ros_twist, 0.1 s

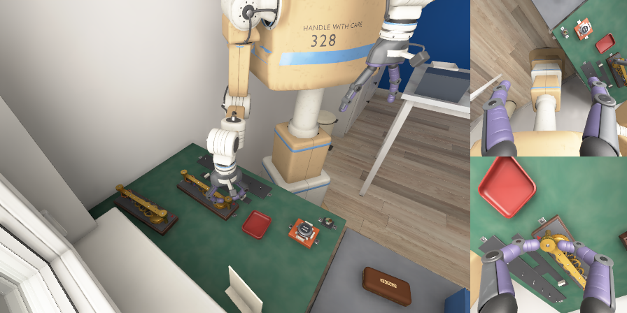R 242 -405 889, -1 1 -100, -6 -100 -1, 26, tips 0 -21 129, 0 21 130. L 283 -29 1191, 0 0 -100, 0 -100 0, 126, tips 0 75 146, 0 -74 147. Base. Camera 679 -502 1448, -74 21 -64, 29 96 -2

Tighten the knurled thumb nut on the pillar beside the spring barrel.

right_twist: {linear: {x: -0.006, y: 0.002, z: 0.006}, angular: {x: 0.03, y: 0.07, z: 1.93}}
right_gripper: {position: 0.026}
right_thumb: {thumb_x: 0.000, thumb_y: 0.000, thumb_z: 0.000}
right_index: {index_x: 0.000, index_y: 0.000, index_z: 0.000}
left_twist: {linear: {x: 0.000, y: 0.000, z: 0.000}, angular: {x: 0.00, y: 0.00, z: 0.00}}
left_gripper: {position: 0.126}
left_thumb: {thumb_x: 0.000, thumb_y: 0.000, thumb_z: 0.000}
left_index: {index_x: 0.000, index_y: 0.000, index_z: 0.000}
cmd_vel: {linear: {x: 0.000, y: 0.000}, angular: {z: 0.00}}
